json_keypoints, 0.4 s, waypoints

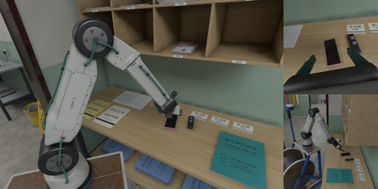R 476 -582 913, 61 -37 -70, -53 -85 0, 102. Camera -250 -269 1468, 86 -17 -48, -22 -97 -6
{"arm": {"points": [403.6, -536.7, 997.0, 508.5, -529.8, 912.9, 444.0, -633.4, 912.6]}}

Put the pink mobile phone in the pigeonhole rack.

{"arm": {"points": [407.9, -537.6, 971.9, 512.0, -529.8, 886.9, 448.5, -633.9, 887.1]}}
